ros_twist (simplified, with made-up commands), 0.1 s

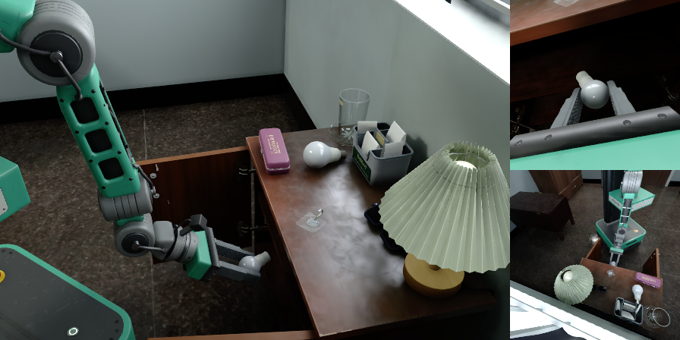R 443 -366 321, 58 -59 -56, -71 -71 0, 44. Camera -162 -774 1110, 67 44 -59, 54 -84 -1

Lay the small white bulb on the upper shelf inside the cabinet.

twist: {linear: {x: 0.110, y: -0.111, z: -0.048}, angular: {x: -0.09, y: -0.11, z: 0.00}}
gripper: {position: 0.040}
